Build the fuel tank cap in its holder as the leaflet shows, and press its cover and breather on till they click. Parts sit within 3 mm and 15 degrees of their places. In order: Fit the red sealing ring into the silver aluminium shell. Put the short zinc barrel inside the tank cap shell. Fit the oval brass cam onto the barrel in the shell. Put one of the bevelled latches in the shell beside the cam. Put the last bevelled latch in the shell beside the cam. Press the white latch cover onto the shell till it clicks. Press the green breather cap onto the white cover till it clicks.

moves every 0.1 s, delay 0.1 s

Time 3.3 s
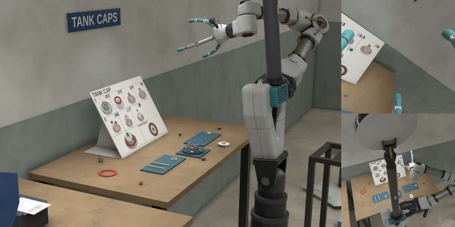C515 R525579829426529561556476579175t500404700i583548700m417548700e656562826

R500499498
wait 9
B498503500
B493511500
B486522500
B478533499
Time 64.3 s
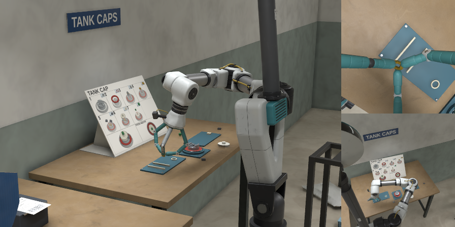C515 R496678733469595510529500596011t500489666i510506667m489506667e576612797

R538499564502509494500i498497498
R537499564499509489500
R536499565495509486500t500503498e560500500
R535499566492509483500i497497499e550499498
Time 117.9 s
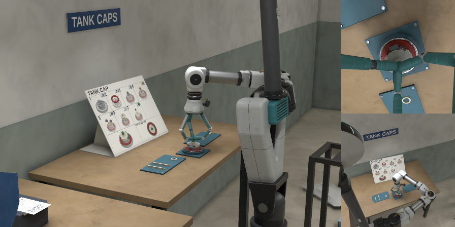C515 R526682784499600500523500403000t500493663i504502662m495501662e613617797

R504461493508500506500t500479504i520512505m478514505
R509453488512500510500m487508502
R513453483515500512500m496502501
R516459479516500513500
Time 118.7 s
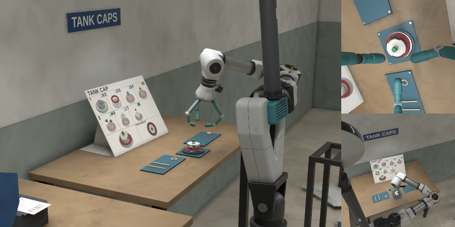C515 R531661778480595523520527406047t500470667i525515667m474515668e625611795

R504493495501500501500
R501497497
hold
R500499498
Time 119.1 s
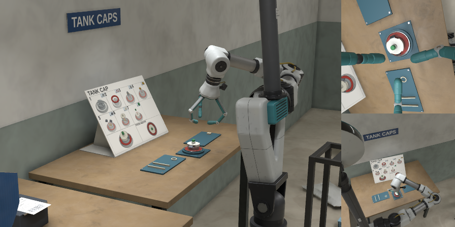C515 R533659776479595524520528406047t500470667i525515667m474515668e625611794

hold
hold
hold
hold
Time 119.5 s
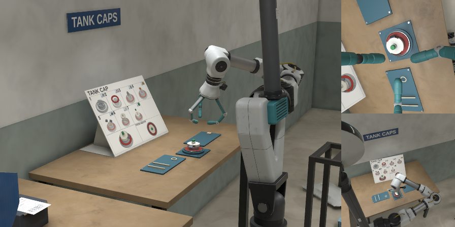C515 R532659776479595524520528406047t500470667i525515667m474515668e625611794

hold
hold
hold
hold
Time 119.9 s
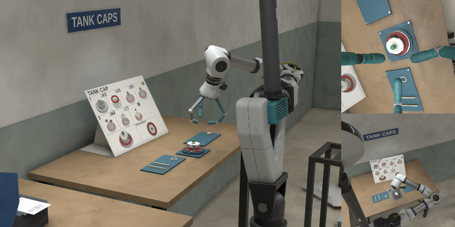C515 R532659776479595524520528406047t500470667i525515667m474515668e625611794

done
